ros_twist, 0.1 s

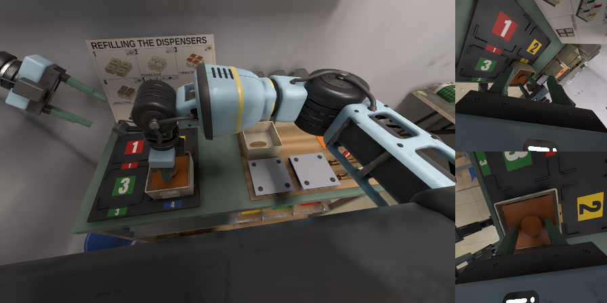R 414 126 925, -1 20 -98, 100 0 -1, 56. L 544 293 1041, 0 -64 -77, 41 -70 59, 69. Base. Head -8 55. Camera 185 -10 1302, 57 -8 -82, -14 -99 0

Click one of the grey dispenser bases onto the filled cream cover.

right_twist: {linear: {x: -0.008, y: -0.111, z: 0.078}, angular: {x: 0.06, y: -0.18, z: 0.49}}
right_gripper: {position: 0.016}
left_twist: {linear: {x: -0.042, y: -0.094, z: -0.022}, angular: {x: 0.00, y: 0.00, z: -0.09}}
left_gripper: {position: 0.030}
cmd_vel: {linear: {x: 0.000, y: 0.000}, angular: {z: 0.00}}
head: {pan: 0.00, tilt: 0.00}
